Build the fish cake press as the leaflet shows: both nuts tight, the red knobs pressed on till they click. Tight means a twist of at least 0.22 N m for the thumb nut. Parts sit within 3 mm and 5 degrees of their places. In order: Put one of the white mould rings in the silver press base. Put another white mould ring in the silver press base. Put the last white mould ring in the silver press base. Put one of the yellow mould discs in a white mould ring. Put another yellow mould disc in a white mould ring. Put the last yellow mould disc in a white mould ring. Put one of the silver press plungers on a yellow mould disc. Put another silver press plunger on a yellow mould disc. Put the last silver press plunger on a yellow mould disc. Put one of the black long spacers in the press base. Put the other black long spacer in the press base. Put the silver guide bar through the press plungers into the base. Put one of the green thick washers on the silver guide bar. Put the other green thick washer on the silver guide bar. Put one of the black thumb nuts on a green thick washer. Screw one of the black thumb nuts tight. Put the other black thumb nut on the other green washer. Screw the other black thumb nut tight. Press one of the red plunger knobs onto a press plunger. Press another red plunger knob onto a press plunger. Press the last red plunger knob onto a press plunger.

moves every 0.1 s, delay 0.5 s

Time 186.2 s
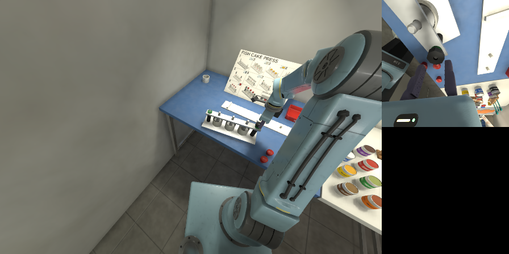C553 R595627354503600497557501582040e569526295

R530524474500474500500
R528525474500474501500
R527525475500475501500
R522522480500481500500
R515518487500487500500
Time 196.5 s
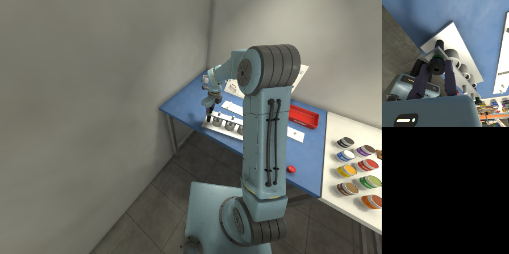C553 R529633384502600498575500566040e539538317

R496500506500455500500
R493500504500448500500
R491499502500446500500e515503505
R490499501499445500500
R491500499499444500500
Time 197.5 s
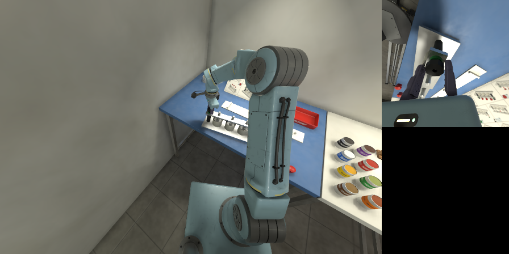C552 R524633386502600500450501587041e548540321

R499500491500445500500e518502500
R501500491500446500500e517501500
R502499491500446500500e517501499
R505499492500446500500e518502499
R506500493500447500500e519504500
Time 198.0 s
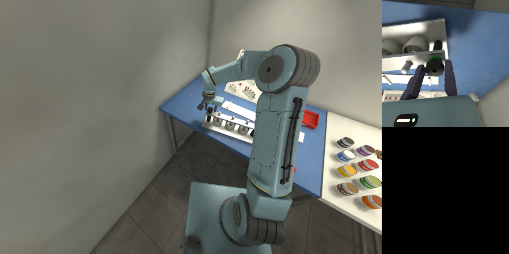C552 R522633382501600501400501510041e555540321

R507500494500448500500e519505500
R508500496500449500500e521507502
R508499498500450500500e522509503
R509500500500449500500e521509504
R509500501500449500500e518509503
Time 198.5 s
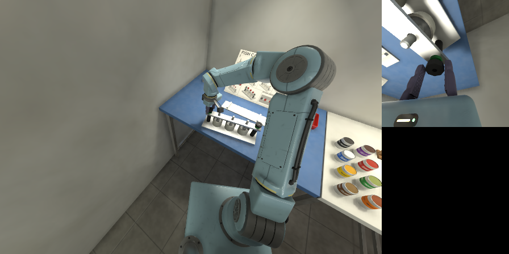C552 R523633378500600500440500420041e565541320

R508500502500450500500e516510504
R507500504500452500500
R507500506500452500500e515513506
R506500507500449500500e525524511
R505500507500450500500e530533516
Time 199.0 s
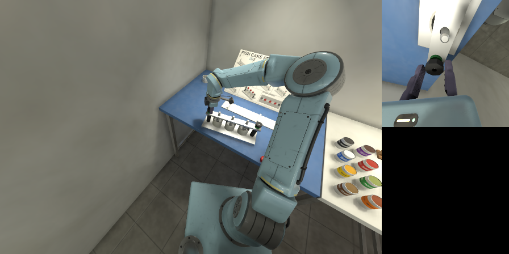C552 R528633377501600499532498405041e576546322

R502500507500459500500e519526513
R498500506500470500500e505513508
R496500503500483500500
R499501500500495500460
hold
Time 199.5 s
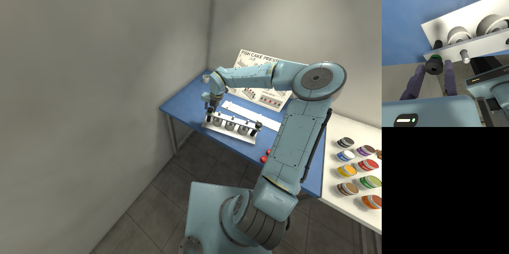C553 R531633380501600498597498476041e587557327

R500500500
hold
R501500500500500500500
hold
hold
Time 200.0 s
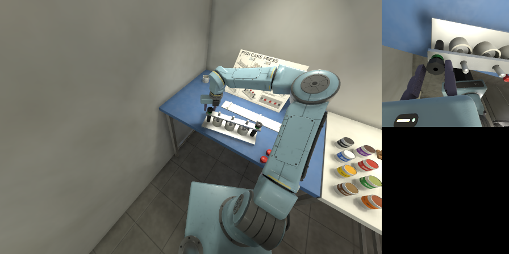C552 R530633381502600498600498497031e589560329

hold
R501500498500517500500
R500500496500535500500
R499500495499545500500e483477489
R497501494499550500500e465462483
R496501495500552500500e457461481
R496501496500553500500e464473486
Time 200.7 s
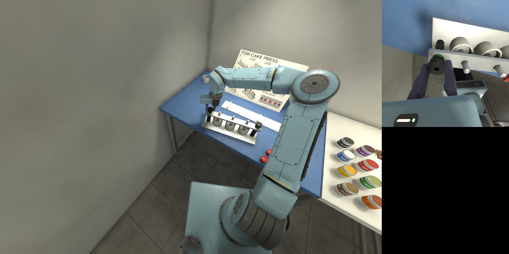C552 R530633381501600498600498495031e588559329

R495501497500552499500
R495501498499552500500
R494502500499552500500
R494502501499552499500
R494502502499554500500
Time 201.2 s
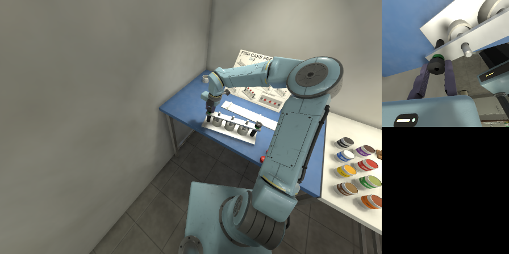C552 R528633378500600499560499420031e573544322

R495502503499554500500
R496502504499554500500e484498501
R497503505499555500500e484499501
R498503506499557500500e483500501
R499503506500556500500e484500501
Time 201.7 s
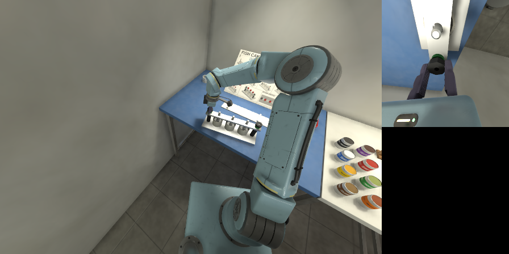C552 R524632378500600500458500409031e563540319

R501503506500556500500
R502504506500557500500
R504504505500556500500
R505504505500556500500
R506504504500556500500
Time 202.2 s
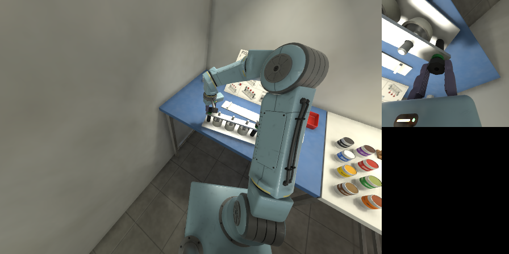C552 R522632381501600501401501490031e553539319

R507504502500557500500
R507504501501557500500
R508504499501556500500e489500499
R508504498501555500500e490500498
R507505497501556499500e488499497
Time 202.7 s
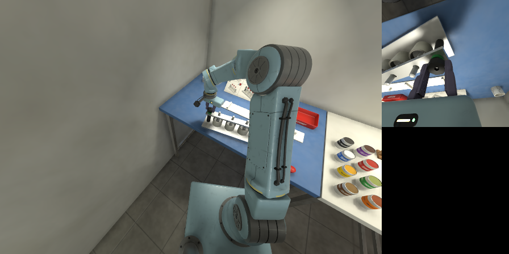C552 R524632385502600500434501575030e544539319

R506505496501551499500
R505505496501541499500
R503504497501527499510
R502505498500513499500
R500504499
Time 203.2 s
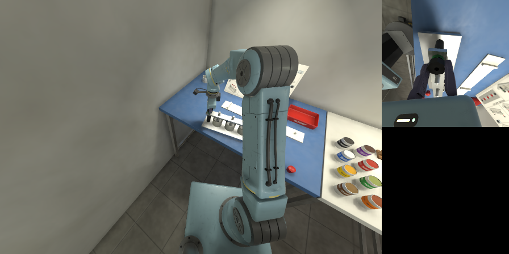C552 R528632385502600499532500595031e538538318

hold
R499499501501493500500
R499499504501478500500
R498500507500463500500
R495500506499452500500
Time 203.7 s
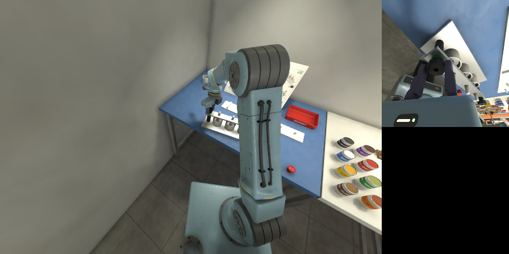C553 R530633384502600498576500565041e535539317

R492500504499447500500
R490500502500445500500
R490500500500444500500
R491500497499444500500
R492499496499445500500
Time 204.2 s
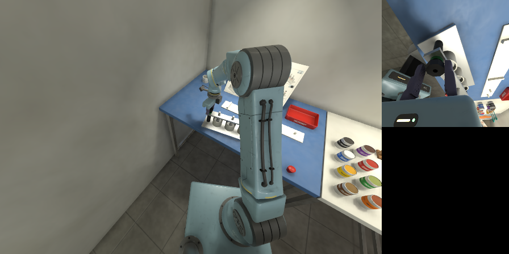C553 R528633386503600499535500594041e538539319

R493500495500445501500e517500501
R494500493500445501500e518500500
R496500491500444500500e517499499
R497499491500444500500
R500499491500445500500
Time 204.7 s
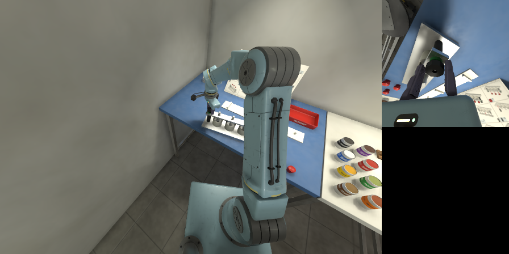C552 R524633385503600500445501583041e544539320

R502500490500444500500
R503500491500444500500
R505500492500446500500
R506500494500446500500
R507500495500446500500
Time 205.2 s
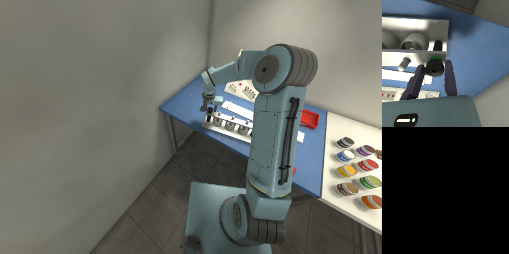C552 R522633381501600501400501494041e553539319

R508500497500448500500e522506502
R509500498500448500500
R510499500500448500500
R509500502500448500500
R508500504500449500500
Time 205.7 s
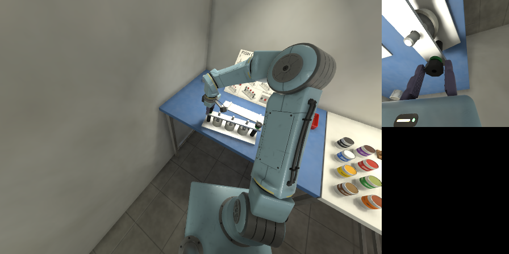C552 R524633377500600500455500411041e563540319

R507500505500450500500e519513507
R506500506500449500500e526520511
R506500507500450500500e535531516
R503500507500456500500e530531515
R500500506500466500500e514520510
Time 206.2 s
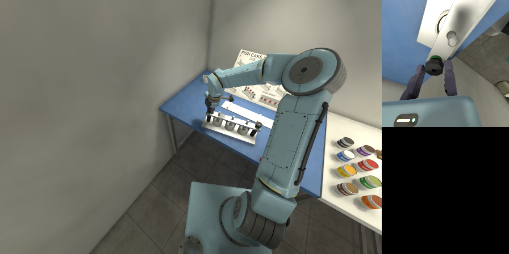C552 R529633377500600499549499413041e573544321

R497500504500477500500
hold
R500500500500498500460
R500500500
hold
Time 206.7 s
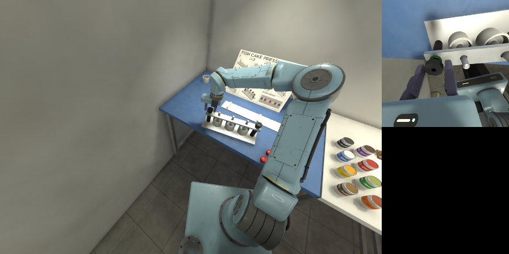C552 R531633381501600498599498489041e586557327

hold
hold
hold
hold
hold
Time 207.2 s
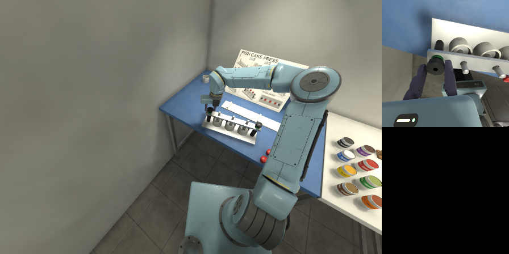C552 R530633381501600498600499498031e586557328

R501500498500517500500
R500501495500535500500
R499501494499545500500e481478490
R497502494499550500500e462465484
R496502495500552499500e461469484
R495502496500553499500e472481489
R495502497499552499500
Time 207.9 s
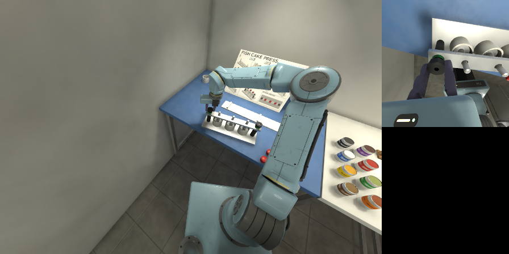C552 R530633381501600498598499481031e585555327

R494502498499552500500
R494502499499553500500
R494502501499553500500
R494502502499554500500
R495503503499555500500
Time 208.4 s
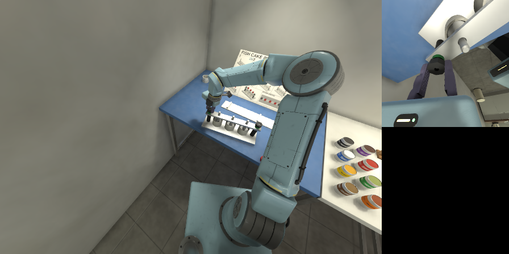C552 R528633378500600499543499410031e570543321

R495503504499555500500
R496503505499556500500e484500502
R498503506499557500500
R499504506499557500500
R501504506500558500500
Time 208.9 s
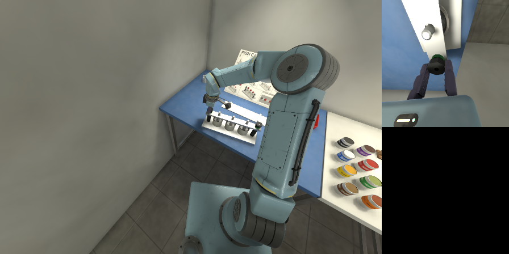C552 R524633378500600500449500414031e559539319

R502504506500557500500
R504504506500557500500
R505504505500558500500
R506505504500557500500
R507505502500557500500e489501501
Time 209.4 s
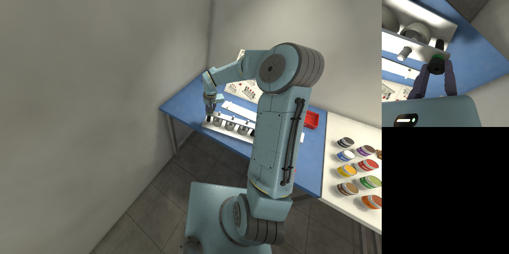C552 R523632382502600501401501511030e550538319

R508505501501557500500
R508505499501558500500
R508505498501557500500
R508505496501557499500
R507505495501552499500
